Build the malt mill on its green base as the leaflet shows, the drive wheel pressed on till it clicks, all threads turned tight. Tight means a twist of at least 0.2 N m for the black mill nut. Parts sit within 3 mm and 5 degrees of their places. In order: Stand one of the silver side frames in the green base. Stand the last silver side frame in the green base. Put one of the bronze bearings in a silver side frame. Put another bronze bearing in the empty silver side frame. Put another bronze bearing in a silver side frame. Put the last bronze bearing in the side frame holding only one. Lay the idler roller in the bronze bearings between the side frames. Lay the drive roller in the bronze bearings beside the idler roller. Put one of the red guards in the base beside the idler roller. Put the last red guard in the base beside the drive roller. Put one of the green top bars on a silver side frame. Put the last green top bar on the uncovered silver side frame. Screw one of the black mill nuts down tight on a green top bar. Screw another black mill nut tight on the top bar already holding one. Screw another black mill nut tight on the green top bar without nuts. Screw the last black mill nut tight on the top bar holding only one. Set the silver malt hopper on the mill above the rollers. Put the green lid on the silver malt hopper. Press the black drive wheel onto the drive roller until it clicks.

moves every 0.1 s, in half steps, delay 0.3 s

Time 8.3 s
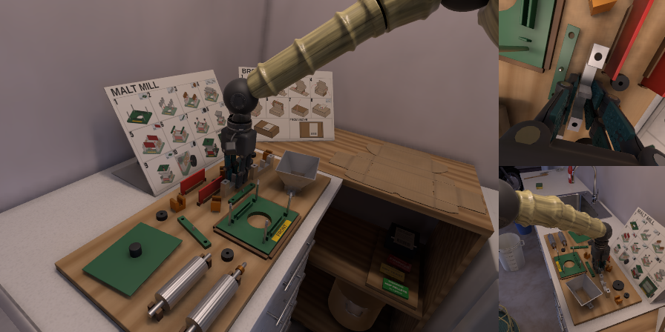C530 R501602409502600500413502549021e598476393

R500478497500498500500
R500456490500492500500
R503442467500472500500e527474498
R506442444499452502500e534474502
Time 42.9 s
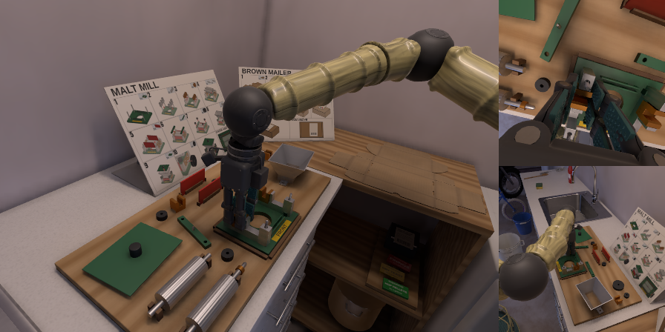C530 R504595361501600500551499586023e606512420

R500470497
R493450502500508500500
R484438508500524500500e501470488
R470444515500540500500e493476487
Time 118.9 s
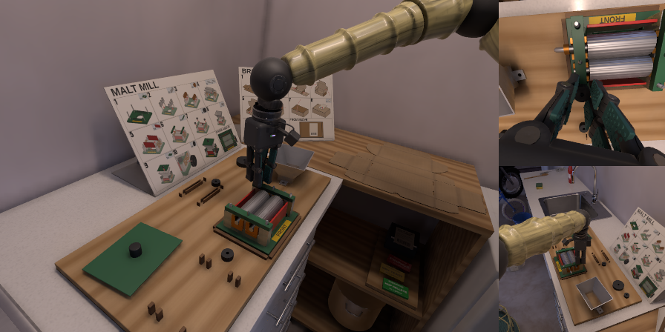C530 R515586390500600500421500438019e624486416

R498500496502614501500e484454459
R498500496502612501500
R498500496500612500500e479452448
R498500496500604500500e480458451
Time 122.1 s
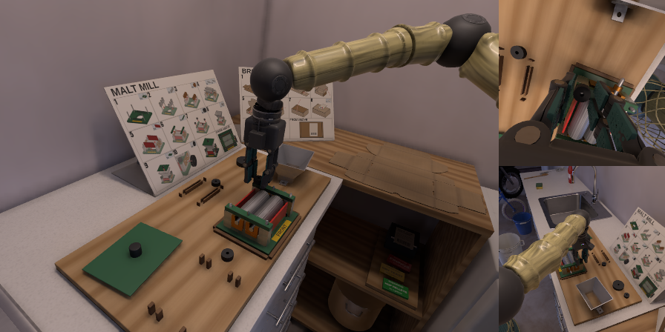C530 R514586390500600500594500465031e627503425

R500500497501392498500
R501500498501394498500e499524507
R500498497500392500500
R500500500498392499500e499522507
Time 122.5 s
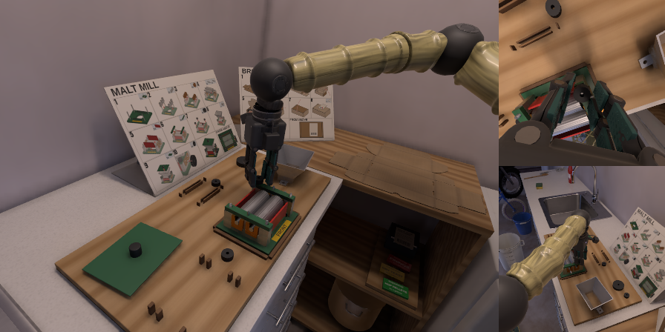C530 R515586390500600500591500542031e627508427

R500500500498394499500
R500502500500402500500e502520507
R500498497500438500500
R501500498500476500500
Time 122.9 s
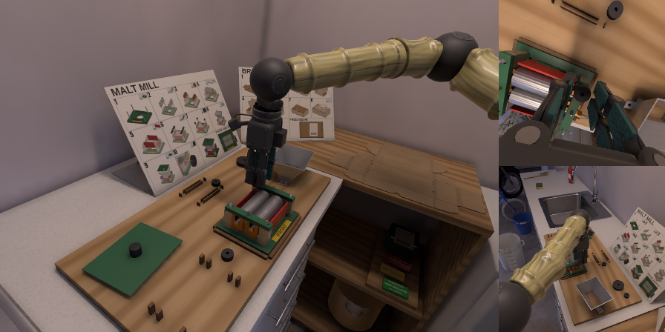C530 R515586390501600500533499594031e627512429

hold
R498500499500500500500
R498498499500504500468
R500498500500538500500
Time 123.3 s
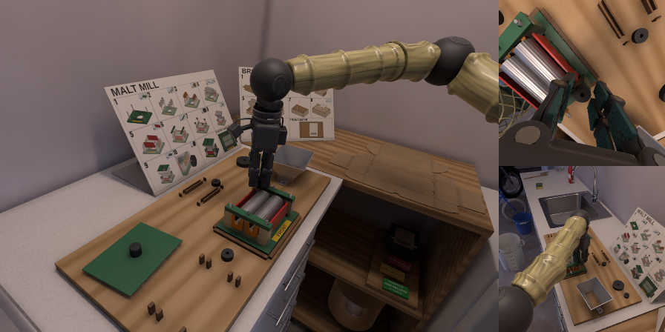C530 R515586390500600500496500600031e627515430

R501500498500578500500e498488496
R501500498500600500500
R500500500500604500500e499484494
R498498499502606501500
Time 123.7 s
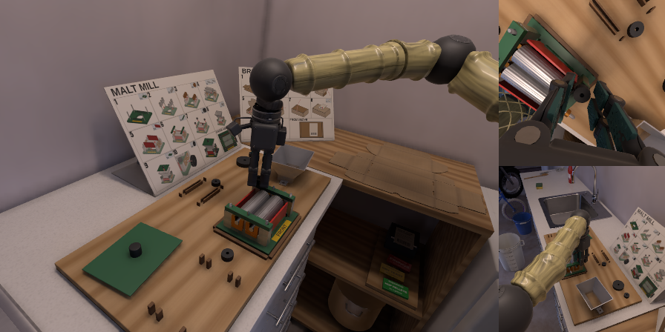C530 R514586390500600500507500600031e627514429

R498498499502608501500e498482493
R498498499500608500500
R498498499500608500500e499478492
R498498499502608501500e499478492
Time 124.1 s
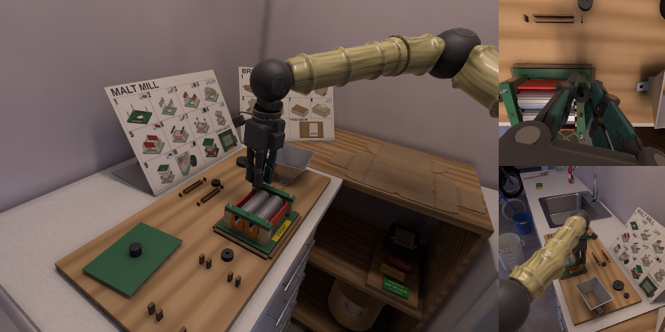C530 R515587390500600500580499560020e627510428

R498498499502606501500
R500498497502606501500e497478490
R500498497502608501500
R500498497502608501500e497472488
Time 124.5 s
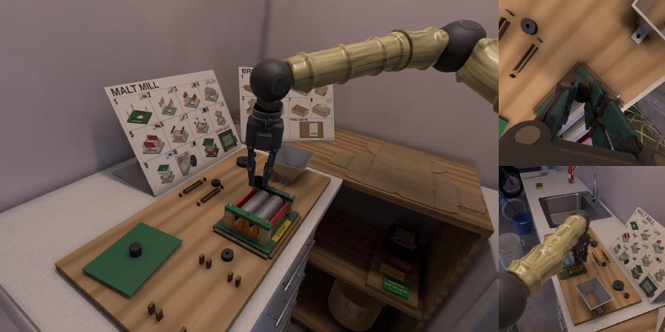C530 R514587390500600500599500484020e627506427

R500498497502606501500
R500498497500608500500e497470485
R500496497500608500500e497472485
R500496497500606500500e495472483
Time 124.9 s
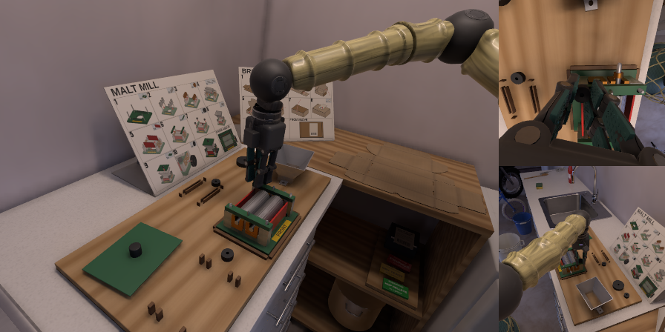C530 R514587390500600500558500419020e626501424

R500496497500606500500e494470482
R500496497500608500500
R500496497500608500500e493466479
R500496497501608498500
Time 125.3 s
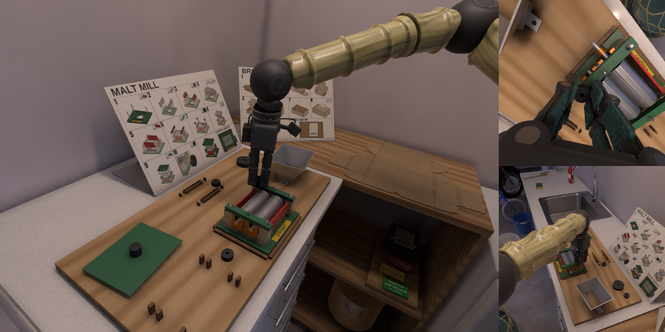C530 R514587390500600500493500400020e626494421

R500496497500608500500e490464474
R500496497502610501500e491462473
R500496497501612498500
R500496497500612500500e486456463
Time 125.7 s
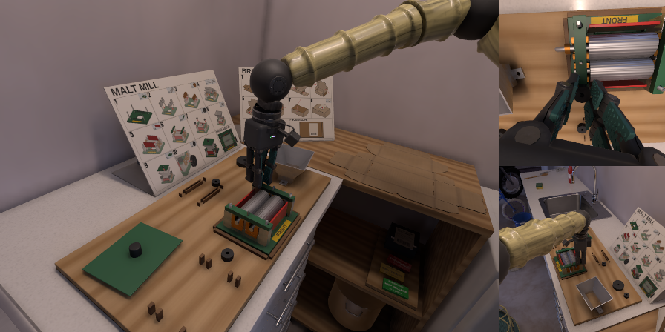C530 R515587390500600500417500444020e624487416

R498496496500614500500e487458462
R498496496500612500500e482456458
R498496496500612500500e481452452
R498496496503610500500e480454451
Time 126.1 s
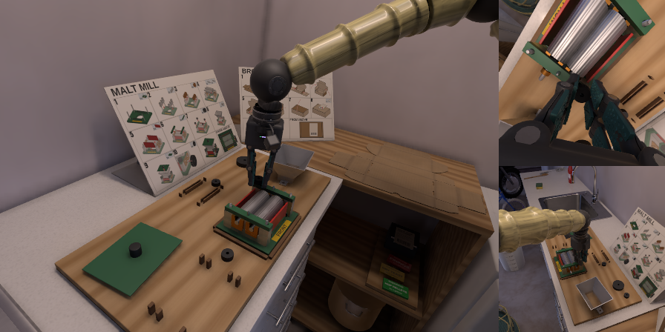C530 R515587390500600500403500523020e622478410

R498496496503576500500
R500496497500532500500
hold
hold
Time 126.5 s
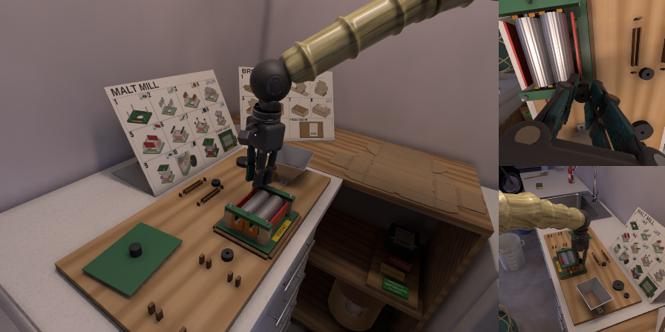C530 R515587390501600500449500586020e618469400

R498496496500452500512
R498496496500406500500e518538542
R500496497500386500500
R502502501500386500500e519550550
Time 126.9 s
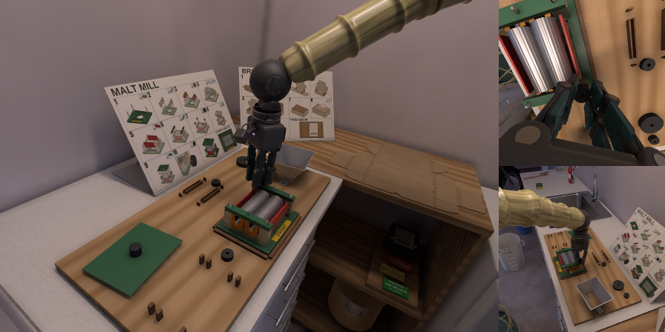C530 R515587390501600500452500588020e618467398

R500500500500386500500
R500502500498386499500e515550542
R500500500498388499500e513550538
R500500500500388500500e511546534
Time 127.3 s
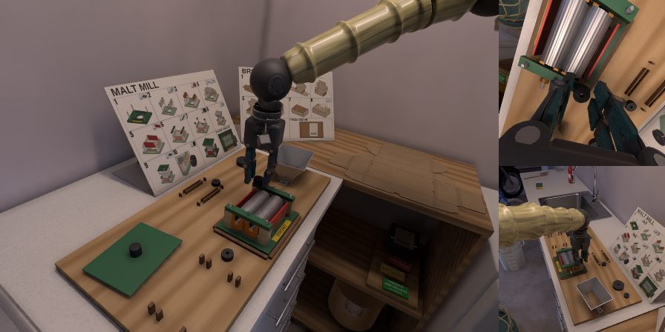C530 R514587390500600501403500524032e621476407

R498500499500390500500
R500500497500392500500e507538523
R501500498500394500500
R500500500500394500500e506536522
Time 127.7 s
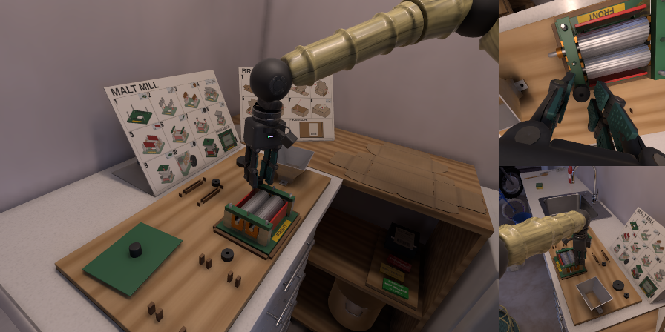C530 R514586390500600501417500444032e624485415

R500500500501392498500
R500500497501392498500e504534518
R500500497500392500500
R500500500498394499500e505532517
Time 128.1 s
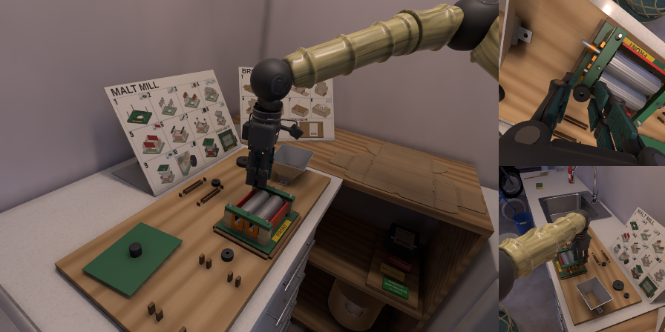C530 R514586390500600500482500402032e626493420

R500498500498394499500
R500500500500394500500e503528512
R500500497500392500500
R501500498500392500500e501526511
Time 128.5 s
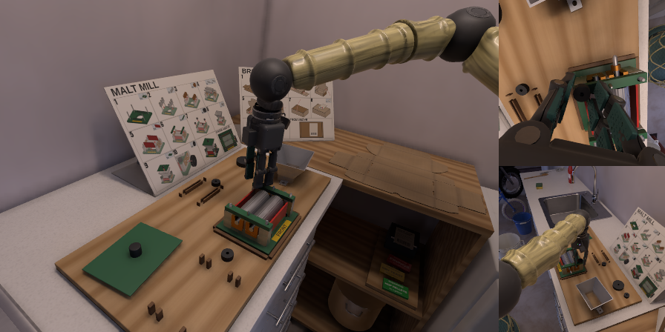C530 R514586390500600500557500418032e626500424

R500500500500394500500
R500500500500394500500e501528511
R500500500500392500500
R501500498500392500500e501522508
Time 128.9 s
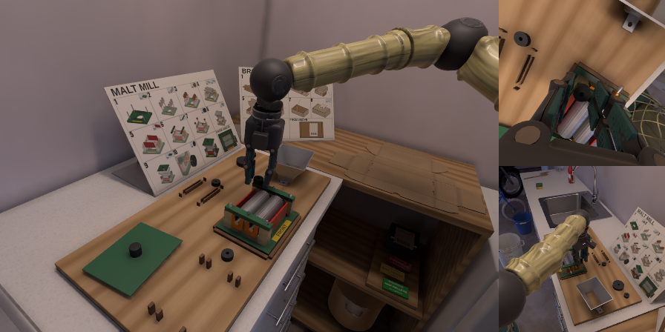C530 R515586390500600500599500484032e627505426

R500500497500392500500
R498500499500394500500e498520506
R498498499501394498500
R501500498500396497500e498522506
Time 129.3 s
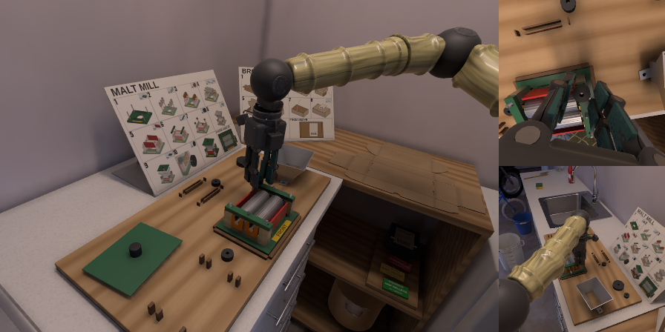C530 R515587390500600500580500559032e627510428

R501500498498400499500
R500500500500434500500
hold
hold
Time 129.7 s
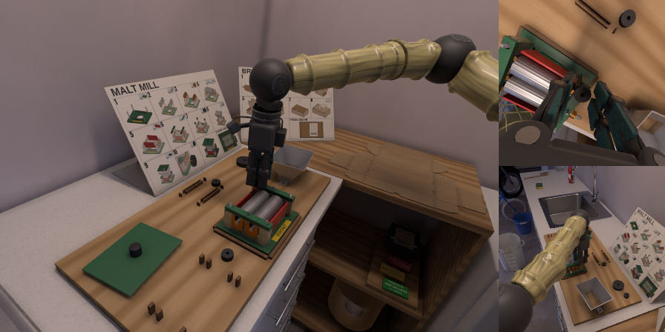C530 R514587390501600500516499599032e627514429

hold
R500500500500542500468e498498499
R500500500500584500500
R501500498500604500500e501486496
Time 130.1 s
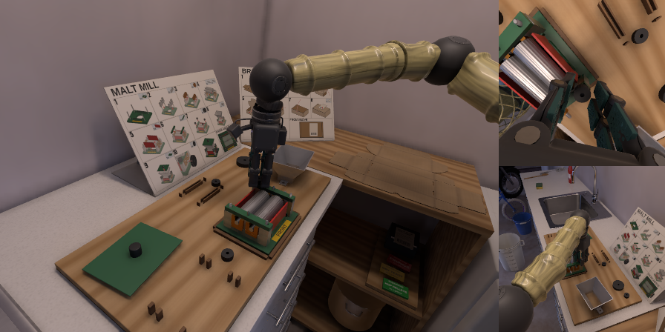C530 R514587390501600501496499600032e627515430

R500498497502606501500
R500498497502606501500e499482494
R500498497500608500500
R500498497500608500500e501480493
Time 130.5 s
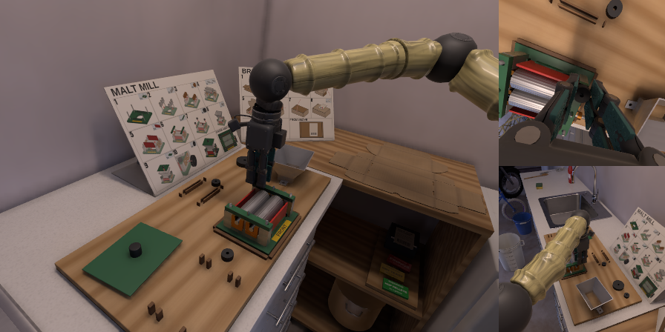C530 R514587390501600500544499590020e627513429

R500498497502606501500
R500498497502608501500e501480493
R500498497502608501500
R500498497502606501500e499478492
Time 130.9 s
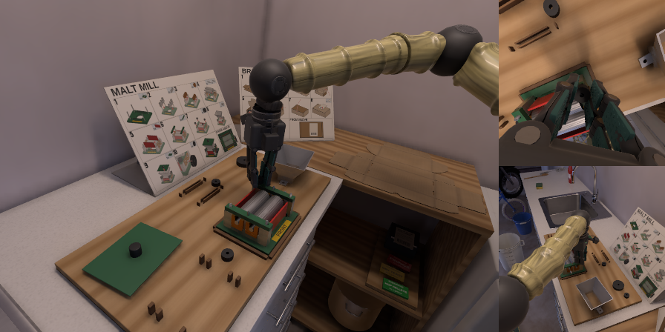C530 R514587390501600500597499522020e627509427

R500498497502606501500
R500498497502608501500e499474489
R500498497502608501500
R500498497502608501500e497474488
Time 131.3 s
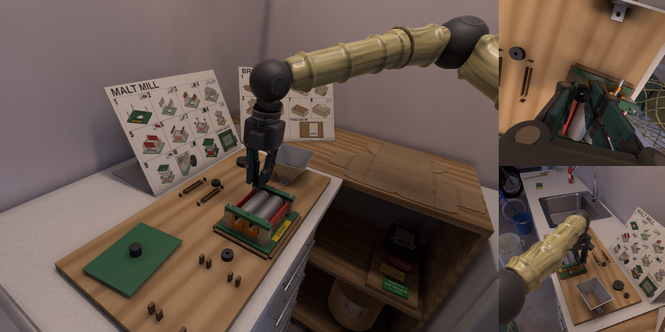C530 R515587390501600500589499455020e626504426

R500498497502608501500
R500498497502606501500e495470483
R500498497502608501500
R500498497500608500500e493468479
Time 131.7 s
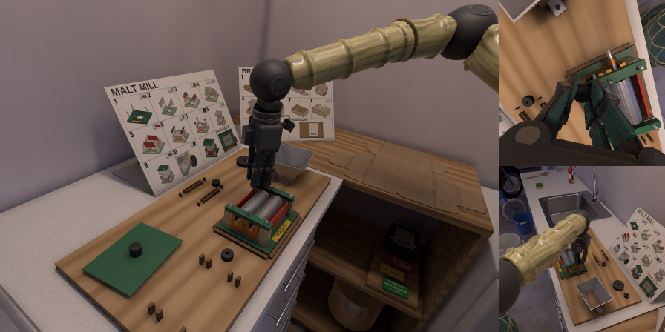C530 R515587390501600500520500402020e626498423

R500498497500606500500e492470481
R500498497500606500500e492468478
R500498497500608500500e491464475
R500498497500608500500e490464474
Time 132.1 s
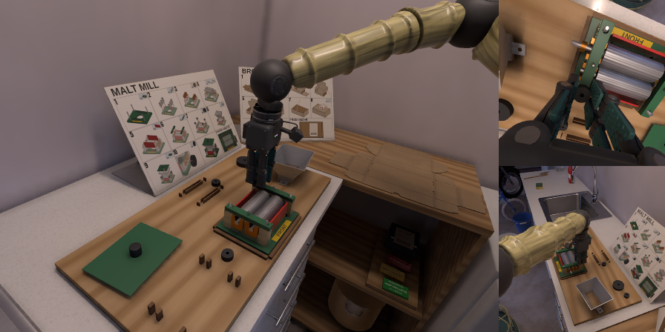C530 R515587390500600500444500417020e625491419

R500498497500608500500
R500498497500610500500e486458466
R500498497500612500500e486458463
R500498497500614500500e484456459
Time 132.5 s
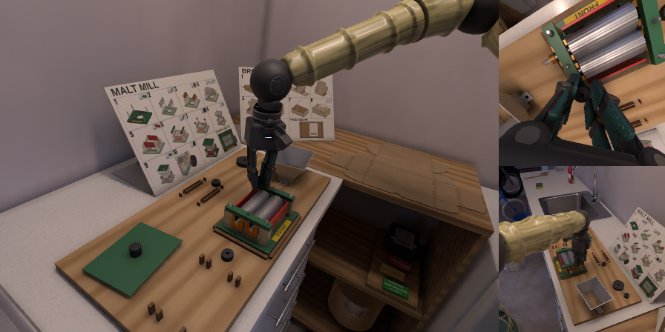C530 R515587390500600500402500482020e624484414

R500498497503612500500e482454455
R500498497501610498500
R500498497500576500500
R500498497502530501500
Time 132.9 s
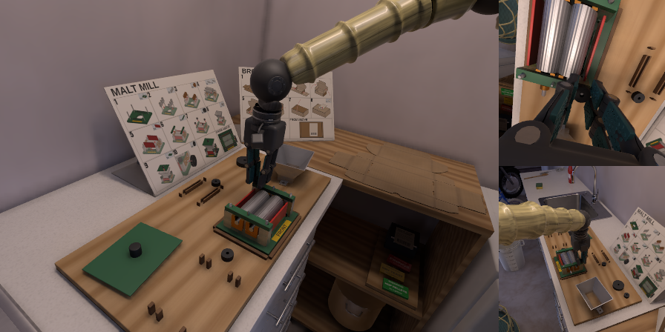C530 R515587390500600500420500561020e621475406

hold
R500498497500500500500
hold
R500498497500496500512e502506507
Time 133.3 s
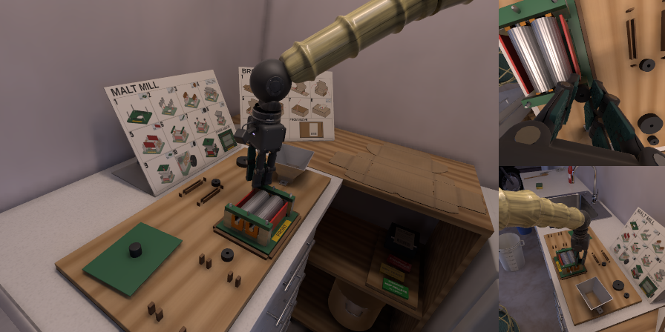C530 R515587390500600500454500589020e618468399

R500498497500462500500e508520522
R498498499500418500500e515538540
R500500500500394500500e519548548
R502502501500386500500
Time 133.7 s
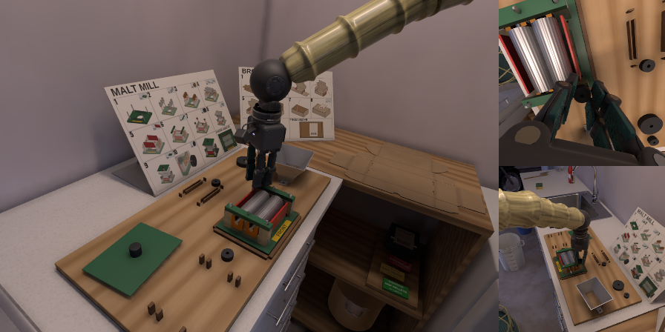C530 R515587390500600500451500587031e618468399

R500500500500386500500e515548542
R498498499501388498500e512548540
R500500500501390498500
R500502500500392500500e511540529
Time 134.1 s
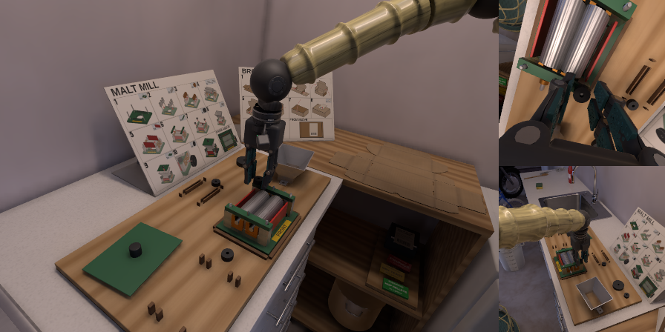C530 R515587390500600500404500527032e622476408

R501500498498392499500
R500500500498394499500e507540526
R498500499500392500500
R501500498500392500500e506536522
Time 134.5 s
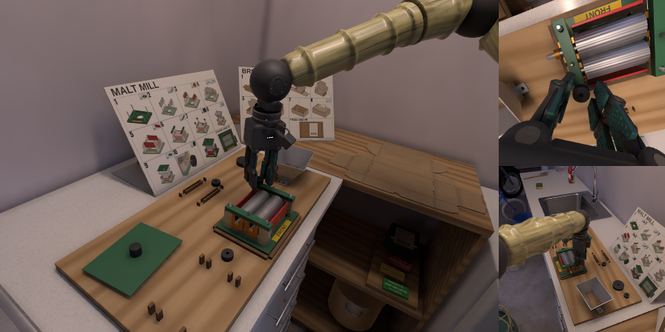C530 R514587390500600501414501449032e624486415

R501498498500392500500
R500500500500394500500e504534518
R498500499500394500500
R500502497500392500500e502530514
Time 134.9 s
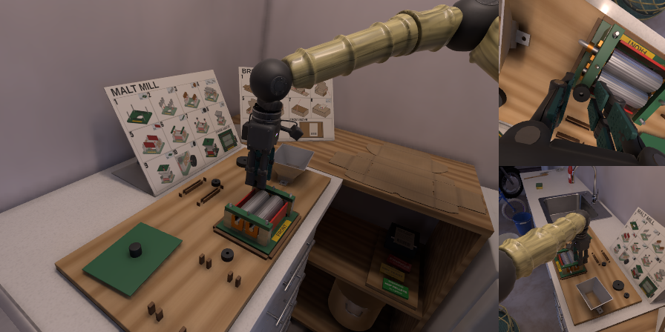C530 R515587390500600500477501403032e625493420

R501500498500392500500e503532515
R501500498500392500500
R500498500500394500500e500524510
R498500499501394498500
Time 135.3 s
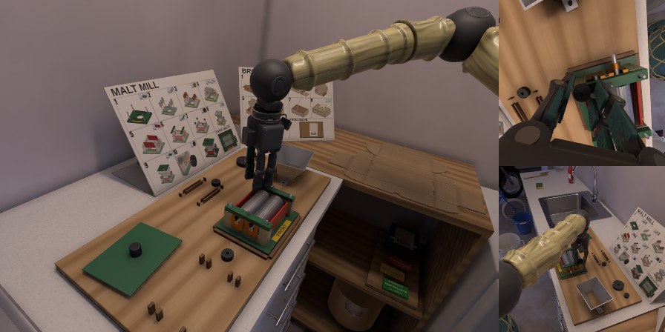C530 R514587390500600501544500410032e626500424

R500500500501392498500e500526510
R498500499500392500500
R500500500498392499500e503526510
R501498498498392499500
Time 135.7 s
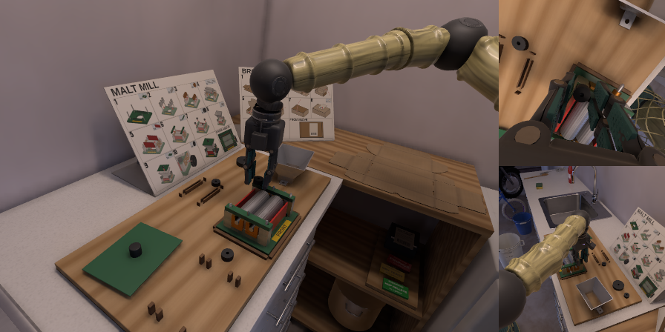C530 R514587390501600501598500478032e627505426

R501500498500394500500e501522508
R500500497500396500500
R500500500500398500500e498522506
R500500500500428500500
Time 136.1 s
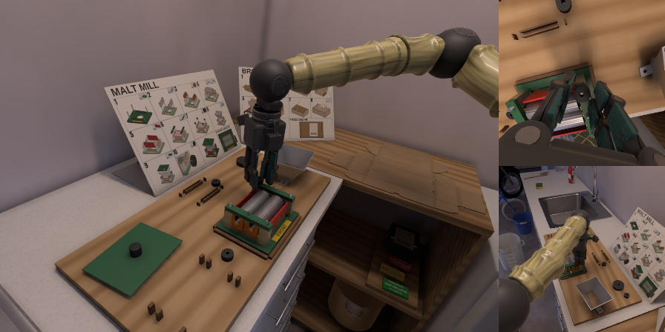C530 R515587390501600500589499546032e627510428

R500500500500468500500
hold
hold
R498500499500542500468
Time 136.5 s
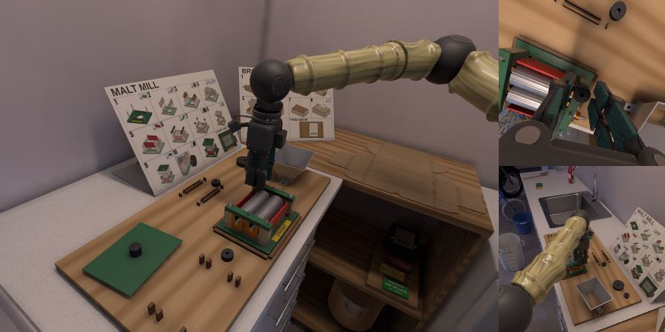C530 R514587390500600500539499592032e627514429

R500500500500584500500e501484496
R500498497500604500500e499484494
R500498497500606500500
R500498497502608501500e498482493
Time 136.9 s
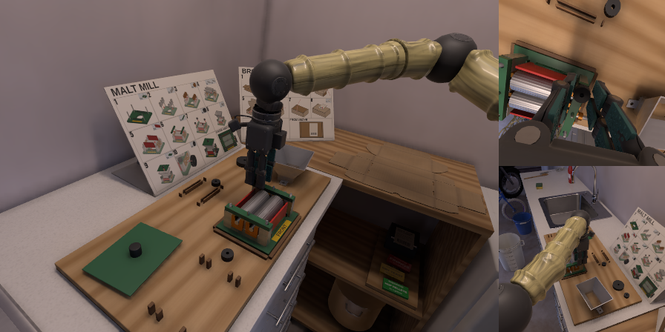C530 R514587390501600500554499584022e627513429

R500498497502608501500
R500498497500608500500e499478492
R500498497500606500500
R500498497500608500500e499478492
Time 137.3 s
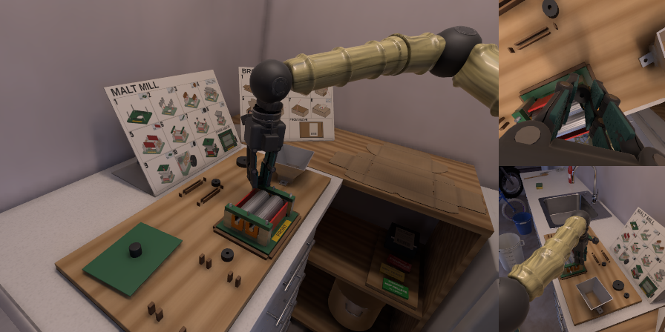C530 R514587390500600501598500520021e627509428

R500498497500608500500
R500498497502606501500e499476489
R500498497502608501500
R500498497502608501500e497474488
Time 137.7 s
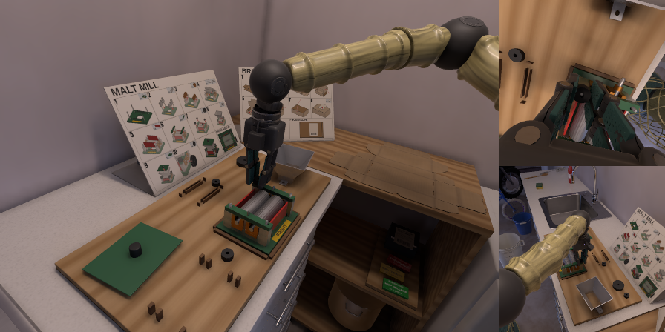C530 R515587390501600500583500444021e627504426

R500498497502606501500
R500498497502606501500e497470485
R500498497502608501500e497472485
R500496497502608501500
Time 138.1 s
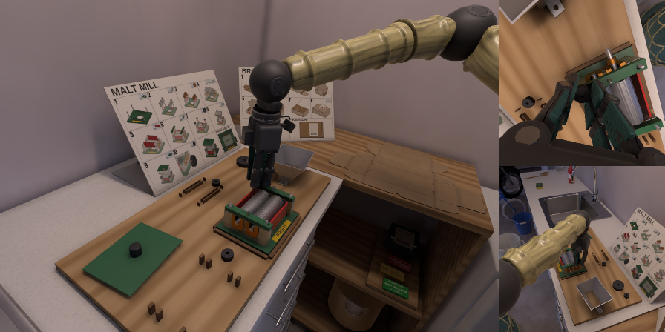C530 R515587390501600500518500402021e626499423

R500496497502608501500e493464479
R500496497503608500500
R498496499503606500500e491464475
R498496499503608500500
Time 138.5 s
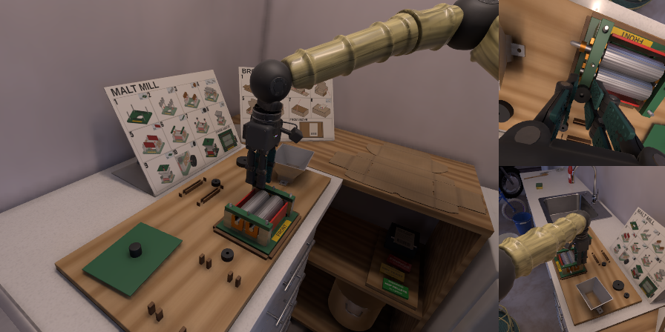C530 R515587390500600500442500418021e625492420

R498496499500610500500e489460469
R498496499500610500500e487458467
R500496497503612500500e486456463
R500496497503614500500
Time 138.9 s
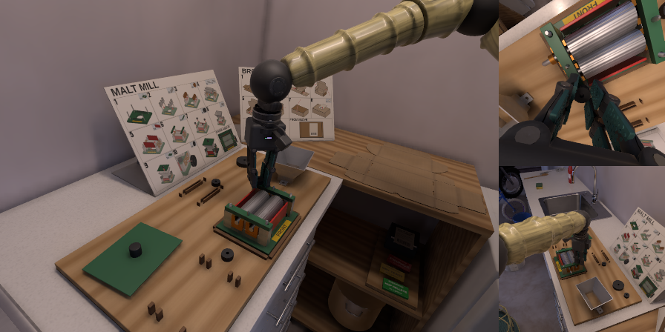C530 R515587390500600500401500484020e624485415

R500496497500612500500e482454455
R500496497500606500500e482458458
R498496499500570500500
R500496497500528500500
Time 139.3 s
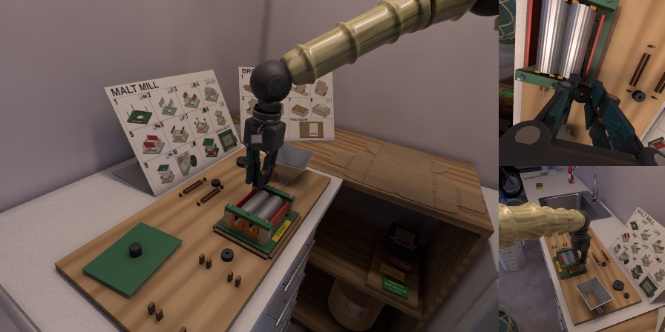C530 R515587390500600500422500562020e621475407

hold
R500496497500500500500
R500496497500494500511
R500496497500458500500e508520519
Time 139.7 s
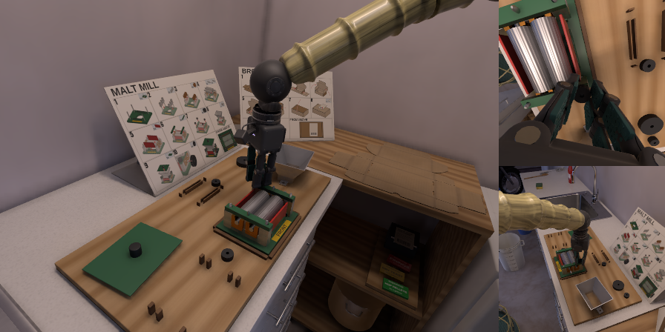C530 R515587390500600500454500589020e619469401

R500496497500414500500e515538540
R500500500500392500500e517548546
R500502503500388500500e515548545
R500502500501386498500e514548541
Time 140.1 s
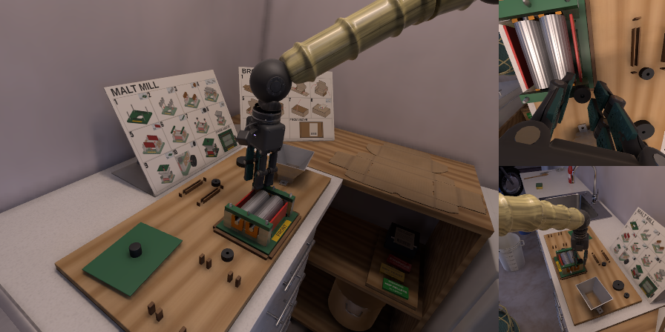C530 R514587389500600500437500577032e619470402

R500498497501386498500
R501500498498390499500e511542531
R500500500498392499500e511544531
R500502503500394500500
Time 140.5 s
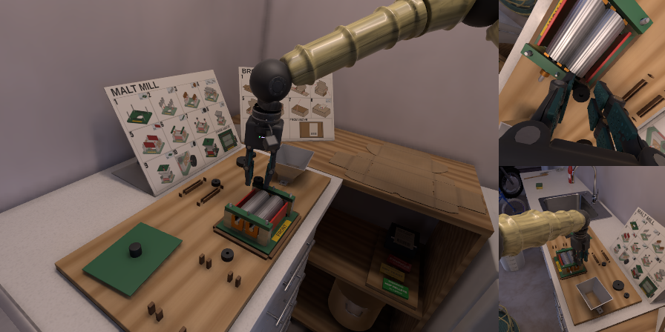C530 R514587390500600501400500505032e622480412

R500502500500394500500e507536523
R500498497500392500500
R500500497500392500500e505536519
R500500497500392500500
